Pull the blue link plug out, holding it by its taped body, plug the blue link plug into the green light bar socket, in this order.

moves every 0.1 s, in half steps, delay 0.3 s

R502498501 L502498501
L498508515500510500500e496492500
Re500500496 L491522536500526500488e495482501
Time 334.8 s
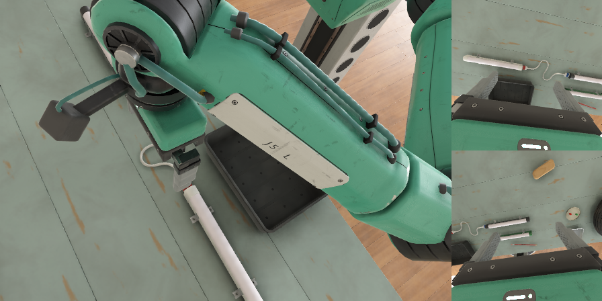C563 R425581396500600500447500585110e443565479 L494597301500600500446500584110e575582280

L485538558500542500500e491474504
L480550574500552500481e479468509
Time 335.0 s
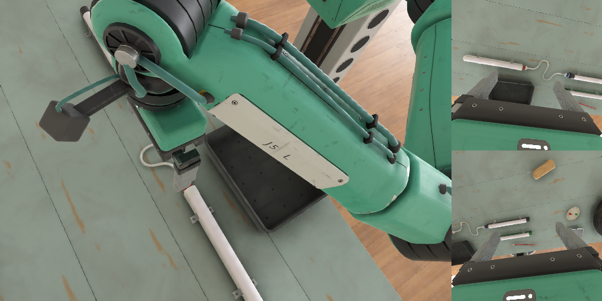C563 R425581396500600500447500585110e443565479 L494598301500600500447500585110e576582280

L477556581500556500500e467480513
L477556584500558500489e462504515
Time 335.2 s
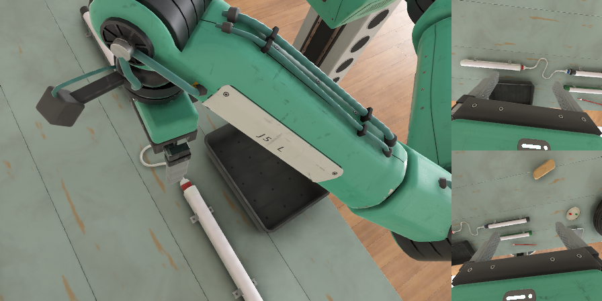C563 R425581396500600500447500585110e443565479 L492601306500600500457500590098e575580280

L477558584502560501500
L477556581502558501490
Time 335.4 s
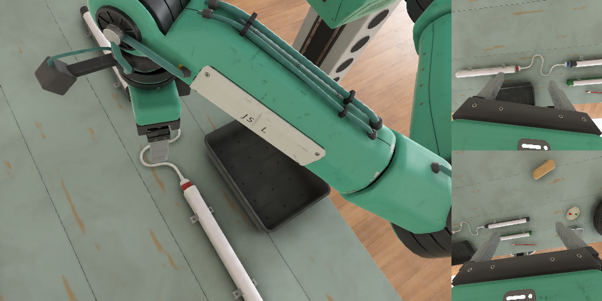C563 R425581396500600500447500585110e443565479 L490607314500600500476500597088e574576280

R503498502 L478556582500558500500
L477556584500558500490
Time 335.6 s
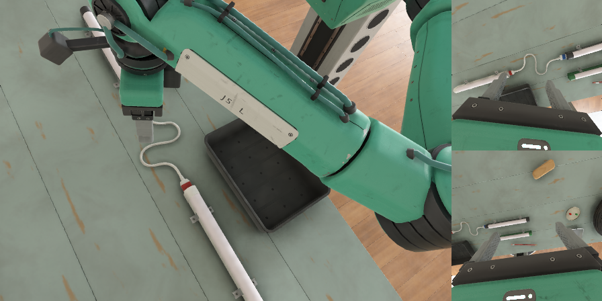C563 R425581396500600500447500585110e443565479 L487613323500600500498500600077e570576282

L478562579502558501500
L479568576502558501489
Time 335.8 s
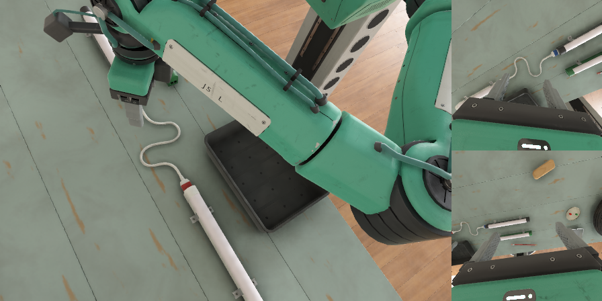C563 R425581396500600500447500585110e443565479 L484619332500600500520500598067e565579284

L484572560500558500500e462530526
L488572544500558500500
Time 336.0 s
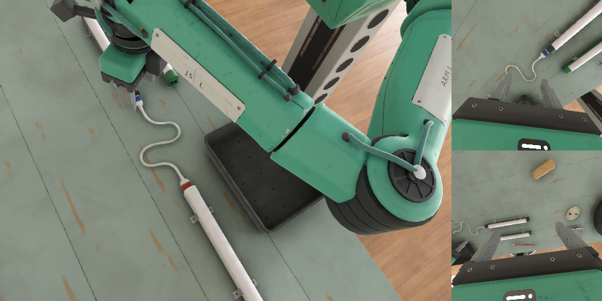C563 R425581396500600500447500585110e443565479 L482626340500600500541500591057e559583287

L494564527501552503500
L499552513501542503500
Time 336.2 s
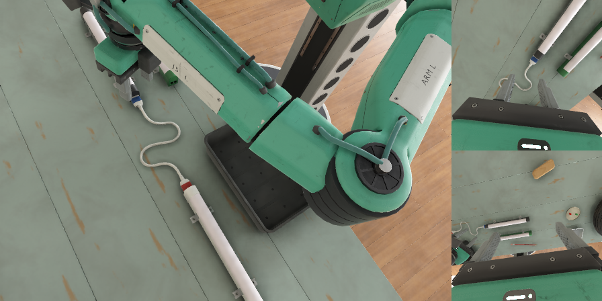C563 R425581396500600500447500585110e443565479 L479634348501600500559500580046e554587291

L502530504500526500500
L502512501500510500500
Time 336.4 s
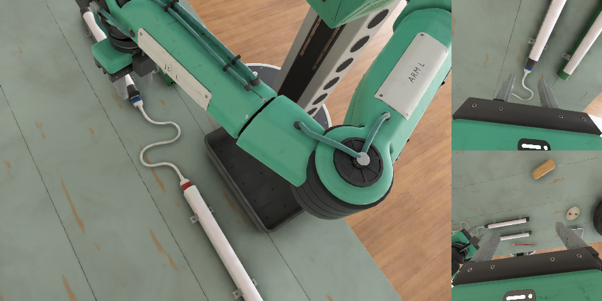C563 R425581396500600500447500585110e443565479 L478641352501600500575500566046e550589293

hold
hold
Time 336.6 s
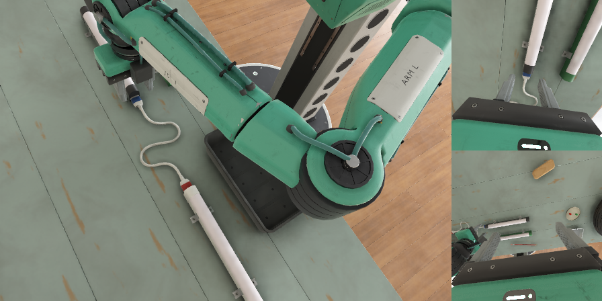C563 R425581396500600500447500585110e443565479 L478647353500600500584500555046e550592294

L503498499500500500500
hold
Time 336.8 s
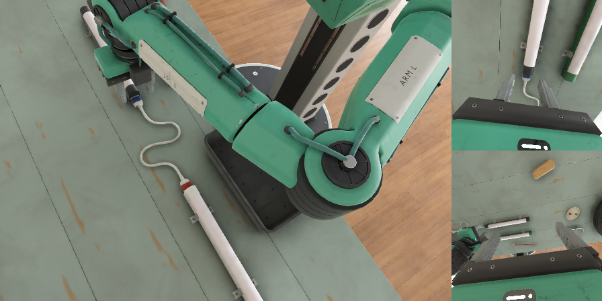C563 R425581396500600500447500585110e443565479 L478647353500600500585500553046e550593294

L503502499500500500494
L503514499
L504526498500500500496
L504530498
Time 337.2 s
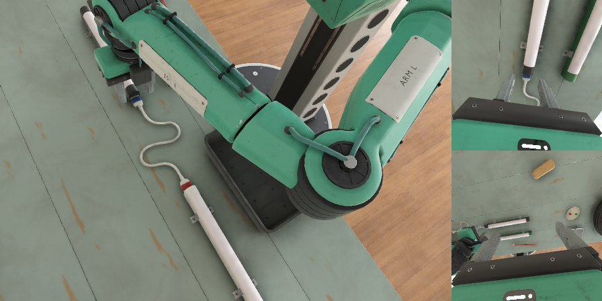C563 R425581396500600500447500585110e443565479 L478647353500600500585500553046e550593294

L503528499500500500495
L502522501
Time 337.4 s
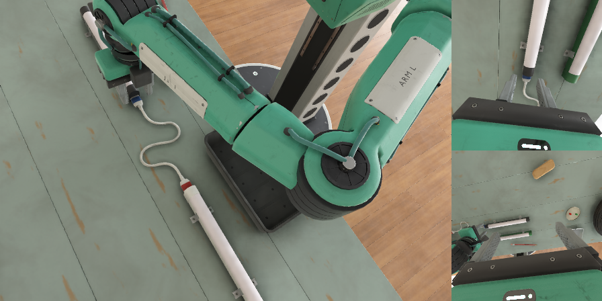C563 R425581396500600500447500585110e443565479 L478649353500600500585500553036e550594294

L502514501
L502506501
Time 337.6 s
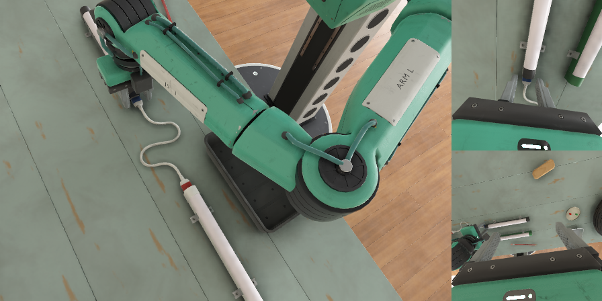C563 R425581396500600500447500585110e443565479 L478653352500600500585500553031e550596294

hold
hold
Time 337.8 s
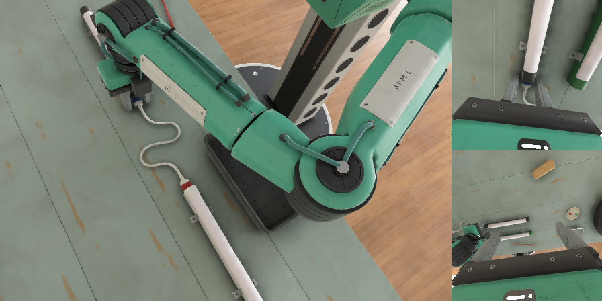C563 R425581396500600500447500585110e443565479 L478655353500600500585500553031e550597294

L503498499500500500469
hold
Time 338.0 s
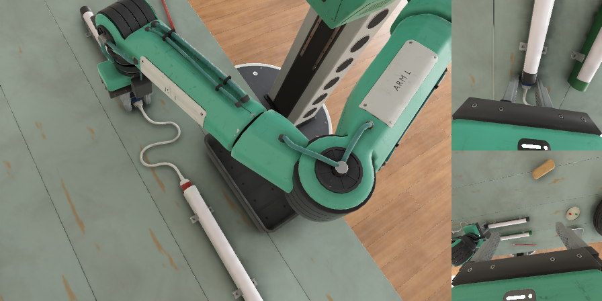C563 R425581396500600500447500585110e443565479 L478656353500600500585500553031e550598295

hold
hold
hold
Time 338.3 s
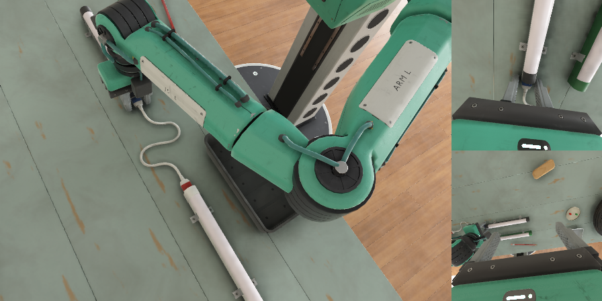C563 R425581396500600500447500585110e443565479 L478656353500600500585500553023e550598295

hold
L506498494
L509498489
L513498482
L517498475
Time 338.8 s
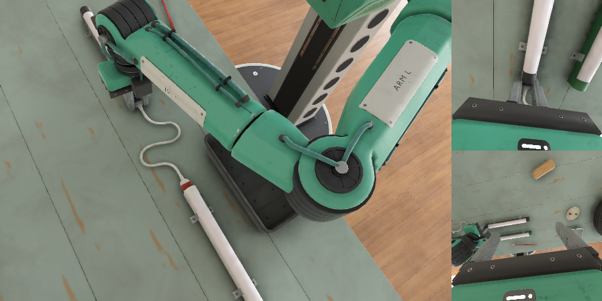C563 R425581396500600500447500585110e443565479 L478656353501600500585500553018e550598295

R506496497 L521498471
R506496494 L524498466
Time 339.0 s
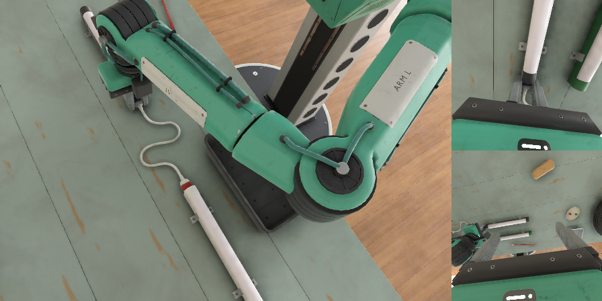C563 R425581397500600500447500585110e443565480 L478656353500600501585500553018e551598294

R503498499 L521496480
L520496493
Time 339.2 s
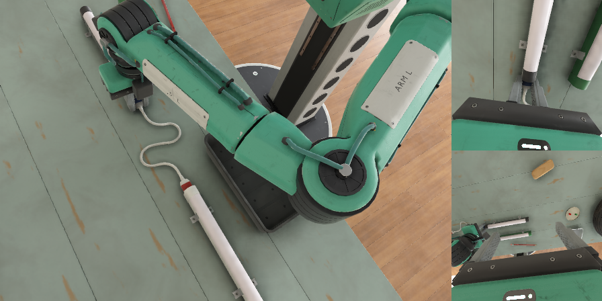C563 R425581397500600500447500585110e443565480 L479656352500600501585500552018e552598293

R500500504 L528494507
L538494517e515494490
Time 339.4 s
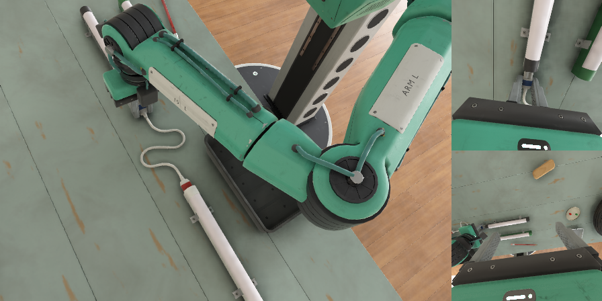C563 R425581396500600500446500584110e443565479 L482656347500600500585500553018e555598291

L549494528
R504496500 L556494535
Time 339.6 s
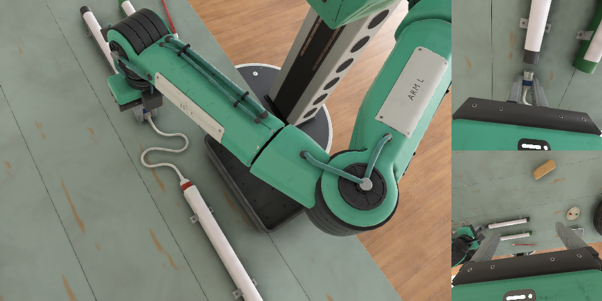C563 R425581396500600500447500585110e443565479 L484656346500600500585500553018e557598290

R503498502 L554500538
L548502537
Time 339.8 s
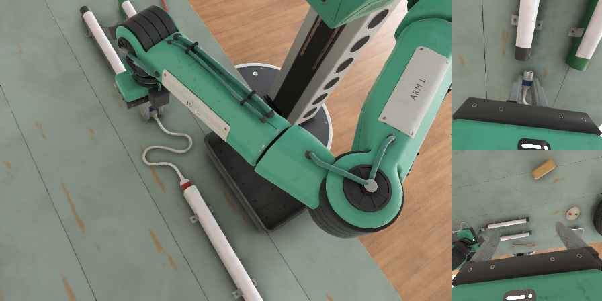C563 R425581396500600500447500585110e443565479 L487655348500600500585500553019e559597289

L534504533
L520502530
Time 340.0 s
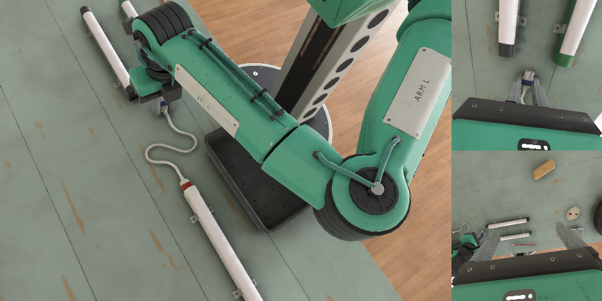C563 R425581396500600500447500585110e443565479 L493655352500600500585500553021e560597288

L508502523
L499500513
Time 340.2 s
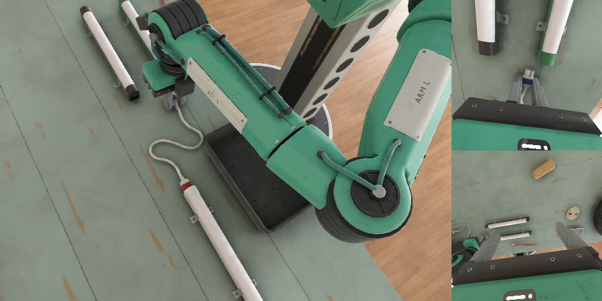C563 R425581396500600500447500585110e443565479 L498655356500600500585500553018e561598288

L499498506
L501498503
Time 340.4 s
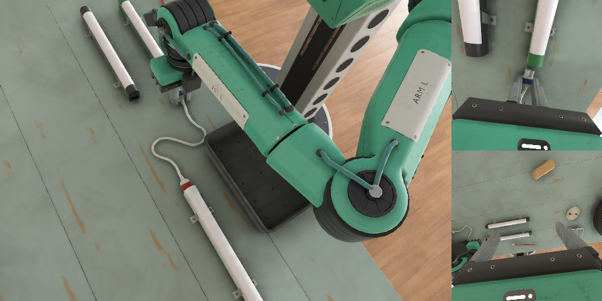C563 R425581396500600500447500585110e443565479 L500656359500600500585500553018e560599288

hold
hold
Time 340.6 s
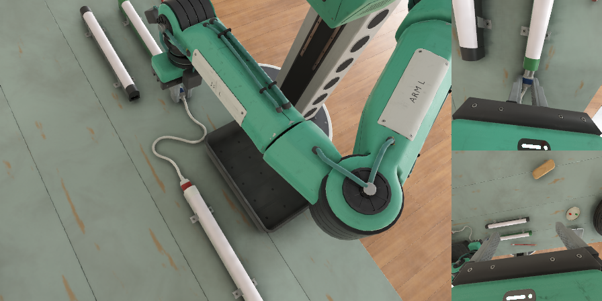C563 R425581396500600500447500585110e443565479 L500656360501600500585500553018e559599289

hold
hold
L503498502
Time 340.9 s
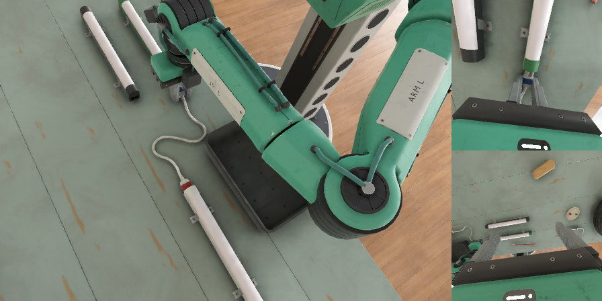C563 R425581396500600500447500585110e443565479 L500656360501600500585500553018e559599289

hold
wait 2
L501496503495494497500
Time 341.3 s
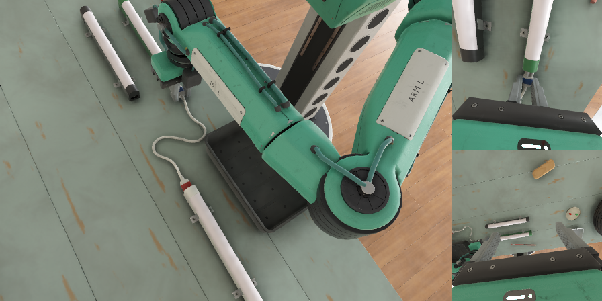C563 R425581396500600500447500585110e443565479 L500656361501600500585500553018e559599289

L498496503490490494500
L497498505
L498498508
